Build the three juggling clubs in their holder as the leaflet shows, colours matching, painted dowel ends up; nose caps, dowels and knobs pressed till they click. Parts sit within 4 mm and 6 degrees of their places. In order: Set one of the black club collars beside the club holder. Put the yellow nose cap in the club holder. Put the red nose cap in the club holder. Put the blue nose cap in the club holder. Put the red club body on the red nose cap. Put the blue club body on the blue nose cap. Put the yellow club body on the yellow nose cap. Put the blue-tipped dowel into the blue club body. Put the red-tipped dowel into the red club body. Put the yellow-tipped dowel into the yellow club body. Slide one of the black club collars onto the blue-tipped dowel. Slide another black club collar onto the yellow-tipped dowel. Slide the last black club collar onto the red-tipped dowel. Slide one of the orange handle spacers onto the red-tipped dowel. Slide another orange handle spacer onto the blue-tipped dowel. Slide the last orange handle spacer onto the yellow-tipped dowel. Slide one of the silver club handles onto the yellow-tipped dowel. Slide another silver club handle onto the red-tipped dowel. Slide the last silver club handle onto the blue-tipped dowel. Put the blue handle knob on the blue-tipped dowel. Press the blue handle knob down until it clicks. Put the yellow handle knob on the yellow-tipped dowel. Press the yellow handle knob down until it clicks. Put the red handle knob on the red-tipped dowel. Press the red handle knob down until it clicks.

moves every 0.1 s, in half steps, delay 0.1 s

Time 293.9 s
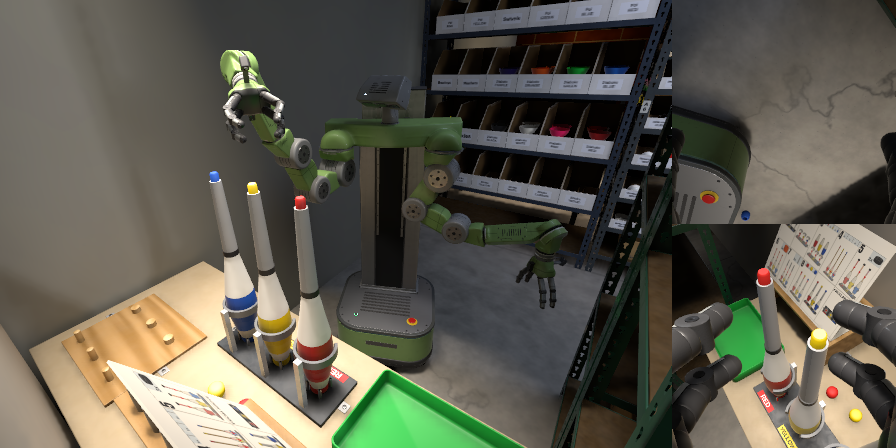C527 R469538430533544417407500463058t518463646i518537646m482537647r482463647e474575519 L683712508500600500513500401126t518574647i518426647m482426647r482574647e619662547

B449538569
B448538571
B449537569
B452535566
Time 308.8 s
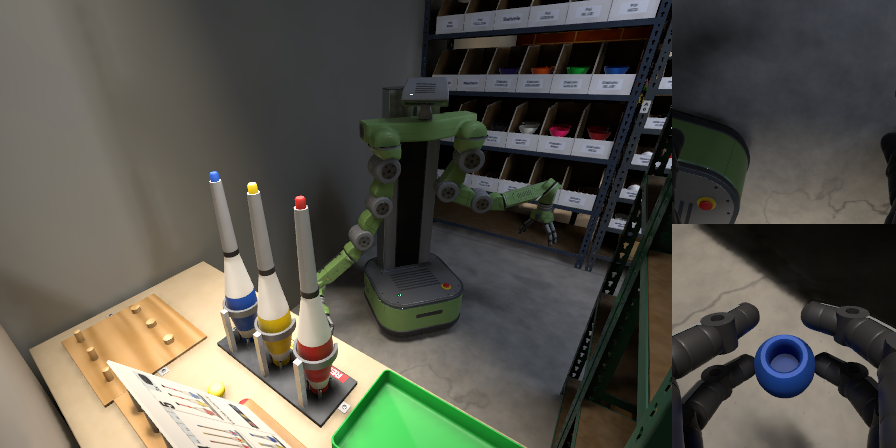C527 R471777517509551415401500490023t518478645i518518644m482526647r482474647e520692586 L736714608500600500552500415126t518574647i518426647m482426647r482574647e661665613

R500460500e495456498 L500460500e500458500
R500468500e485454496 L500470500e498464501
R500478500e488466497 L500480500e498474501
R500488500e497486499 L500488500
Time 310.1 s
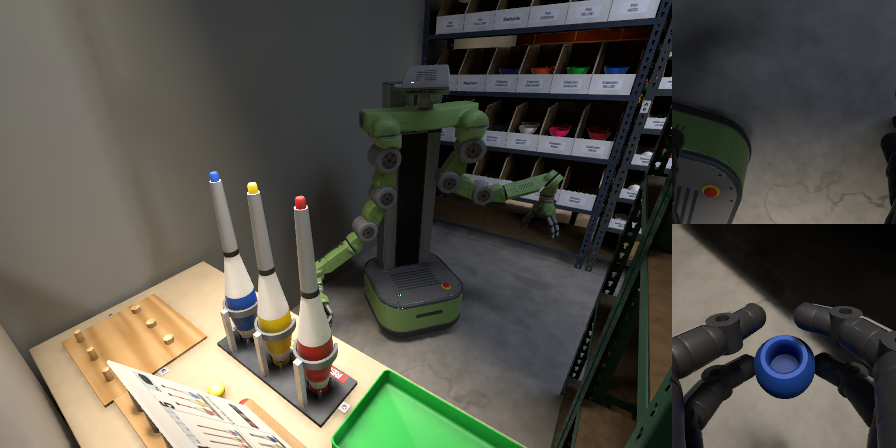C527 R471757515510549413401493485014t518483644i518513643m482525646r482475646e528684588 L736707608500600500552500415126t518574647i518426647m482426647r482574647e661657613

R503394483486486518500i500509503m500496500
R505392482486486518500r500505500
R505394484486486518500m500494499
R506394486486484518500m500494499r500507499
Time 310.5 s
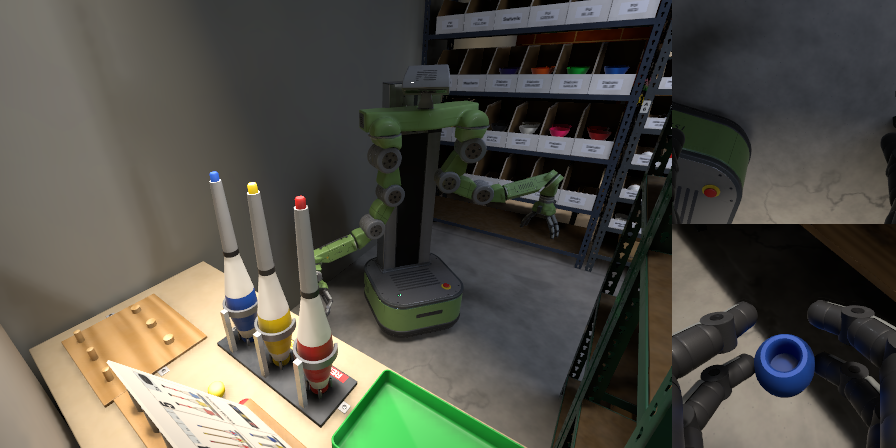C527 R472731511512543410406476476030t519477647i518523646m482526647r482474648e535682590 L736707608500600500552500415126t518574647i518426647m482426647r482574647e661657613

R508394485486484518500m500493499
R508394485486484520500r500508498
R508392485486484520500m500492498
R511394486485484519500r500509498
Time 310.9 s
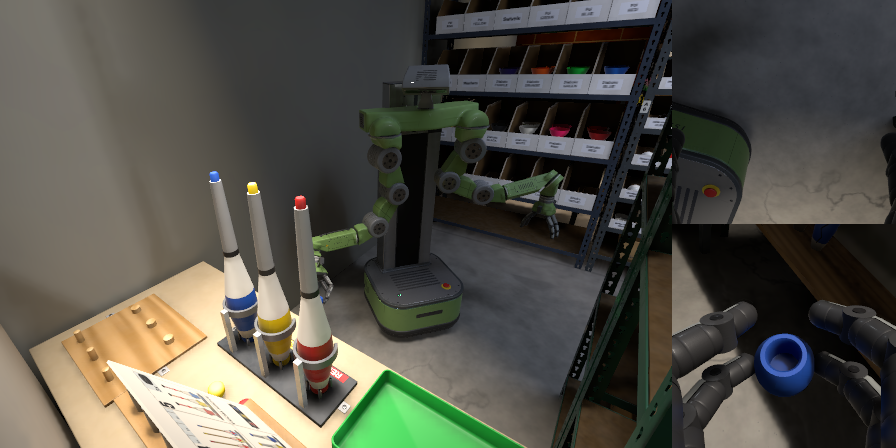C527 R474711508515537409413462470030t519477647i518523646m482526648r482474648e536680590 L736707608500600500552500415126t518574647i518426647m482426647r482574647e661657613

R513394485485484519500m500491498
R514396487485484519500m500491497r500510497
R515396486484484521500m500490497
R518396487484486521500r500511497
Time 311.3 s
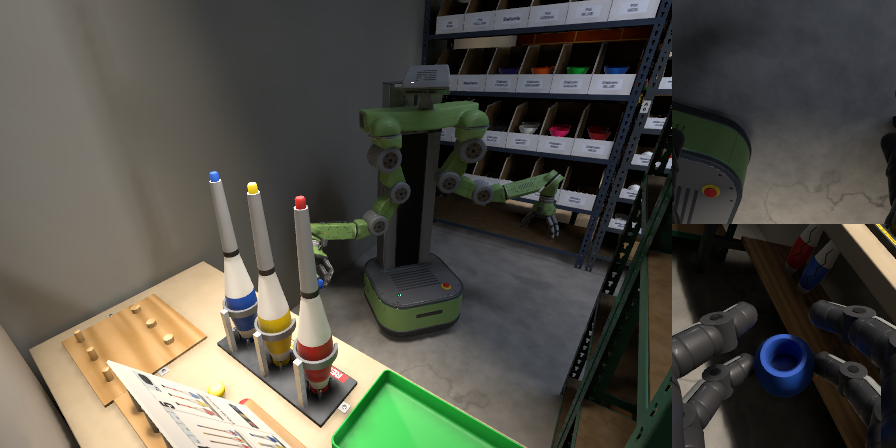C527 R477688505521530407423446465030t519477647i518523647m482526647r482474647e535678590 L736707608500600500552500415126t518574647i518426647m482426647r482574647e661657613

R519396489484486521500m500489497r500511497
R519396489482484522500r500512497
R522398489481484520500
R526398489481484520500m500488497r500513496
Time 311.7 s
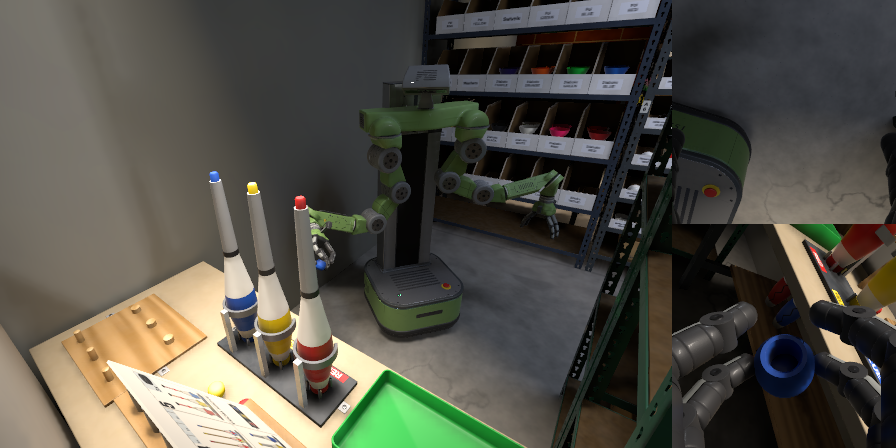C527 R481665502526523406438430465030t519477647i518523647m482526647r482474647e532675588 L736707608500600500552500415126t518574647i518426647m482426647r482574647e661657613

R526398489480484523500
R528398489480484523500m500487496
R530400490479484521500r500514496
R533400490477484522500m500486496
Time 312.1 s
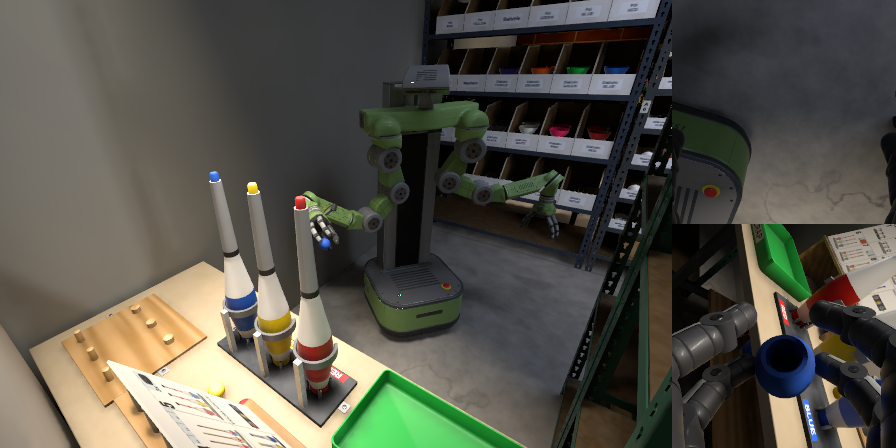C527 R488643500534515407455416470030t519477647i518523647m482526647r482475647e526671585 L736707608500600500552500415126t518574647i518426647m482426647r482574647e661657613

R534402492477484522500
R537404493476484523500m500485496r500515496
R539406494476484523500
R544408494475486521500m500484495
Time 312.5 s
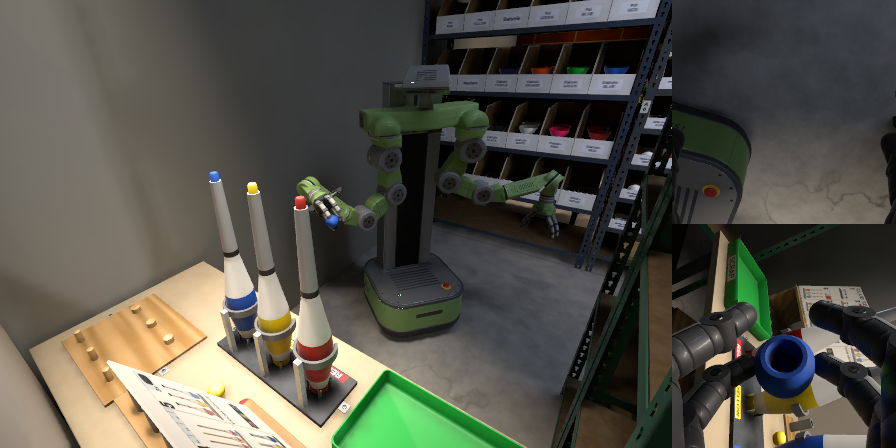C527 R496621498543506410474405481030t518477647i518523647m482525647r482475647e520667580 L736707608500600500552500415126t518574647i518426647m482426647r482574647e661657613

R544410494474486519500r500516495
R547414495474486519500
R548416494474486519500m500483495r500517495
R551418495472486520500
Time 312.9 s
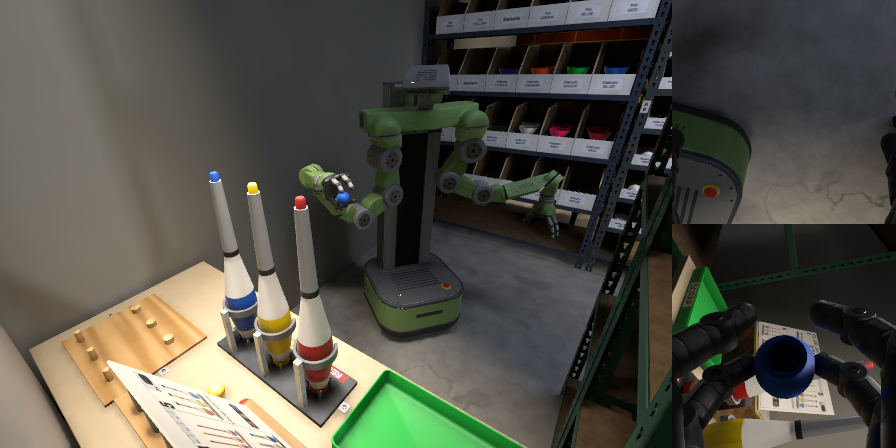C527 R508600496553496416492400500030t519477647i518523647m482525647r482475647e515662575 L736707608500600500552500415126t518574647i518426647m482426647r482574647e661657613

R552420497471486519500
R555424498470486517500m500482495r500518495
R556426497470486517500r500518494
R559428498471488514500m500481494
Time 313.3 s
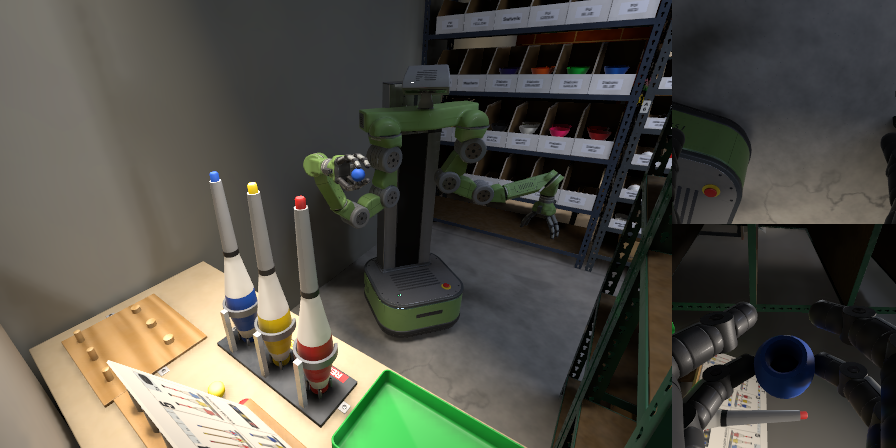C527 R518585496562488423504402518030t518477647i518523647m482525647r482475647e512656568 L736707608500600500552500415126t518574647i518426647m482426647r482574647e661657613

R562432499470488512500r500519494
R566434499469488513500
R569436500469488513500m500480494r500520494
R572438501468488511500
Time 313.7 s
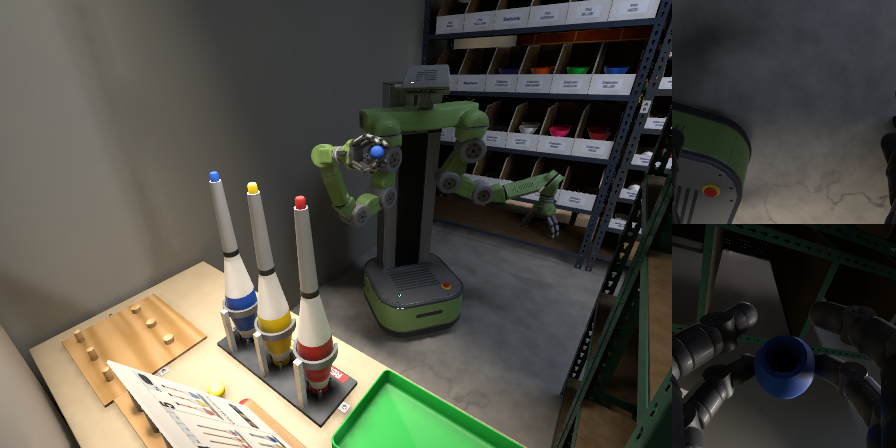C527 R533569495571479433511409540030t519477647i518523647m482525647r482475647e512651559 L736707608500600500552500415126t518574647i518426647m482426647r482574647e661657613

R575440499467488510500
R578442500466488508500m500479493r500521493
R581446502466488508500
R584450503467490505500
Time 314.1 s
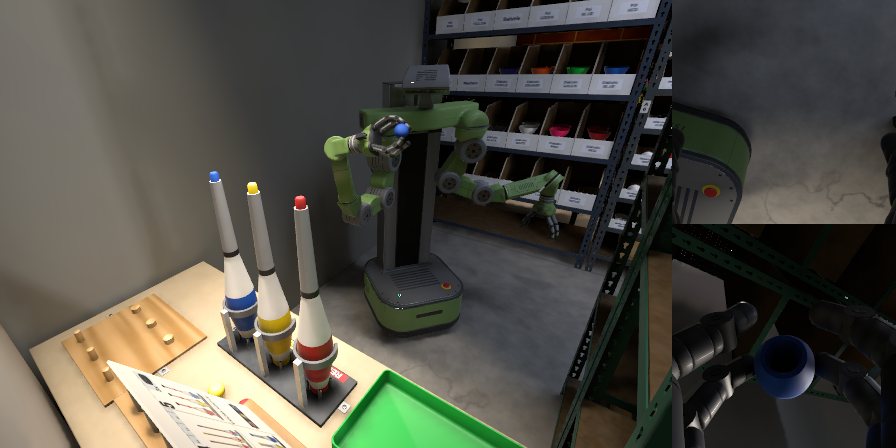C527 R550556495579470446513423563030t518477647i518523647m482525647r482475647e517647550 L736707608500600500552500415126t518574647i518426647m482426647r482574647e661657613

R589450503466490503500m500478493r500522493
R591454504466488503500
R593456503467490501500
R596460504468490498500m500477493
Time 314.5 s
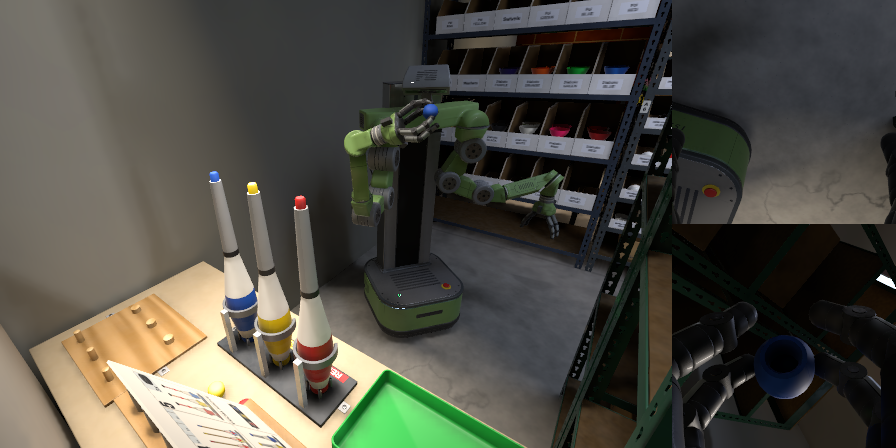C527 R570546495584460462509442581030t519477647i518523647m482525647r482475647e527643540 L736707608500600500552500415126t518574647i518426647m482426647r482574647e661657613

R597464506470490497500m500477492r500523492
R593468508471492496500
R586474507474492497500m500476492
R572480505479494497500r500524492
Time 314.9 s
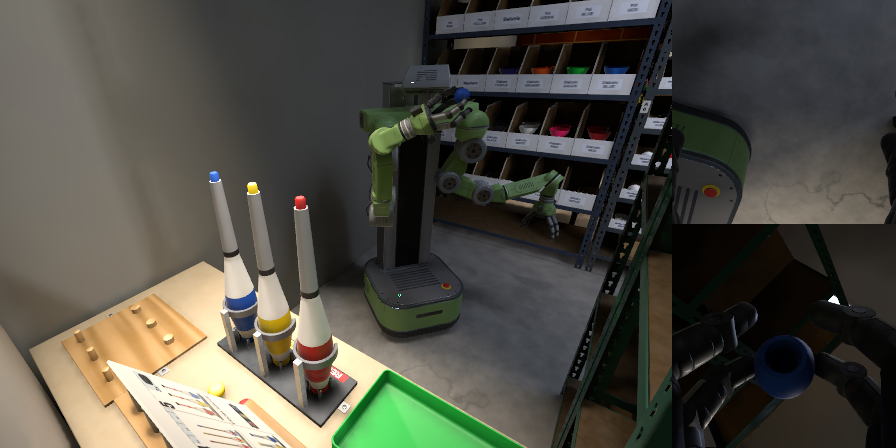C527 R591538497585452478502462592030t519477647i518523647m482525647r482475647e541641533 L736707608500600500552500415126t518574647i518426647m482426647r482574647e661657613

R554486505485496496500
R527492505492498497500
Rm500475491r500525491
hold
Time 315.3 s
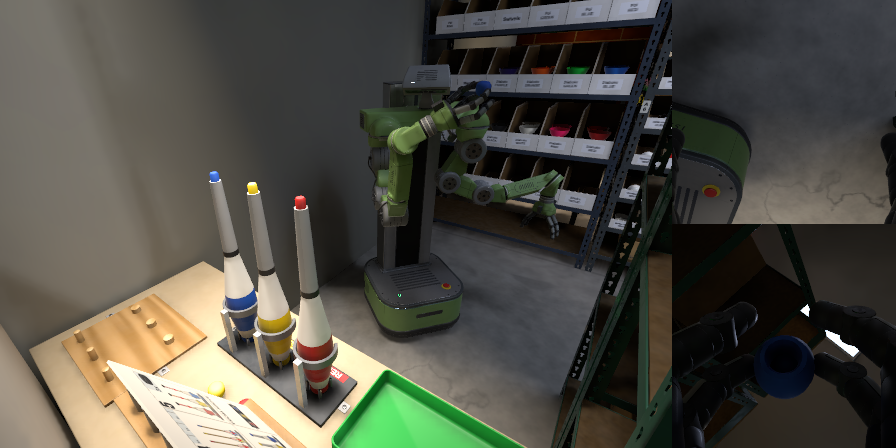C527 R601535498585449486499471596030t518477647i518523647m482525647r482475647e547640532 L736707608500600500552500415126t518574647i518426647m482426647r482574647e661657613

hold
Rr500526491
Rm500474491
hold
R497500504r500527491
Rm500473490
Rr500527490
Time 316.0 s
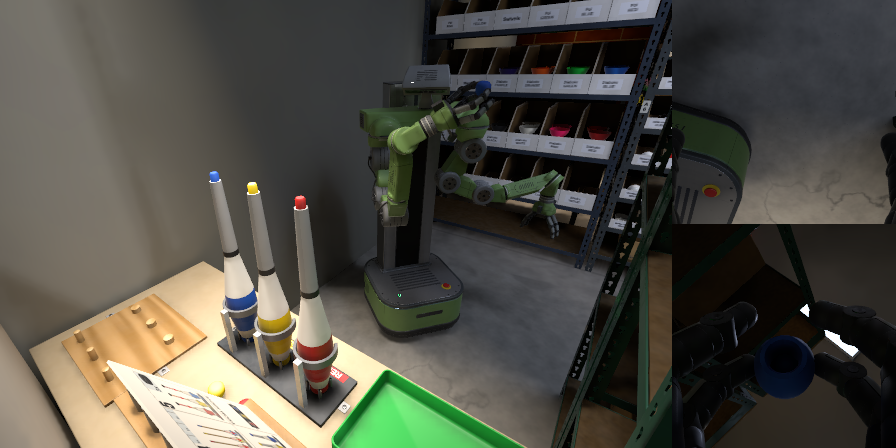C527 R601535498585449486499471596030t519477647i518523647m482525647r482475647e547640532 L736707608500600500552500415126t518574647i518426647m482426647r482574647e661657613

hold
Rr500528490
Rm500472490 B501498499
Rm500472489r500528489 B504494496
B509488491
B513481486
